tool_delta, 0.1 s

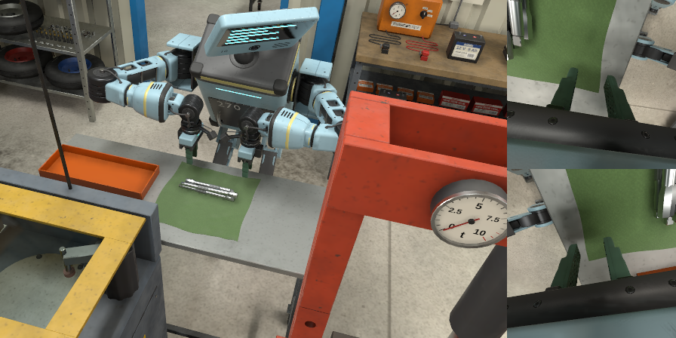R -138 1023 1234, 0 100 1, -27 1 -96, 33. L 59 1021 1180, 0 100 1, 27 -1 96, 37. Base. Camera 1072, 5 65 76, 100 -8 0

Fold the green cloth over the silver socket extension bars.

R500501517499500500500 L499501517501500500496
